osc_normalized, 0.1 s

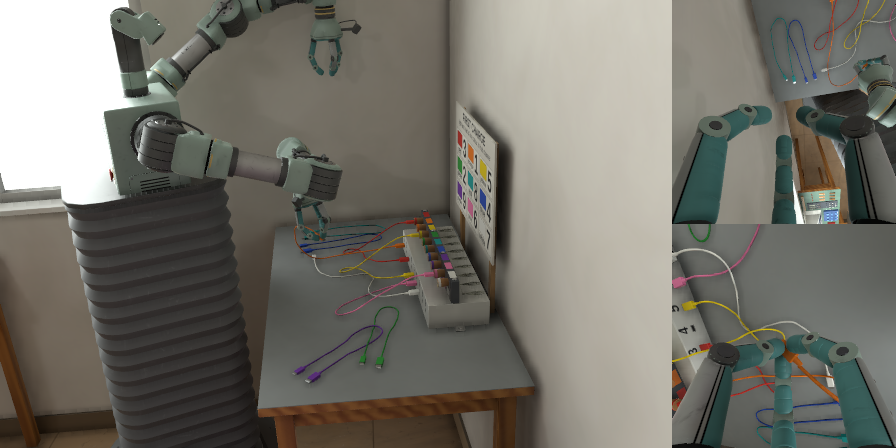R 442 -86 130, 13 -33 -93, -38 85 -36, 6, tips 0 -8 143, 11 5 144, -11 5 144. L 600 178 528, 0 0 -100, 0 -100 0, 30, tips 0 23 147, 20 -11 147, -20 -11 147. Camera -118 -1737 902, 32 86 -39, 93 -37 -7

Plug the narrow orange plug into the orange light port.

[0.110, 0.011, 0.016, -0.043, -0.030, 0.147, 1.00, 0.000, 0.000, 0.000, 0.000, 0.000, 0.000, 0.000, 0.000, 0.000, 0.001, 0.002, 0.000, 0.000, 0.000, 0.000, 0.57, 0.000, 0.000, 0.000, 0.000, 0.000, 0.000, 0.000, 0.000, 0.000]
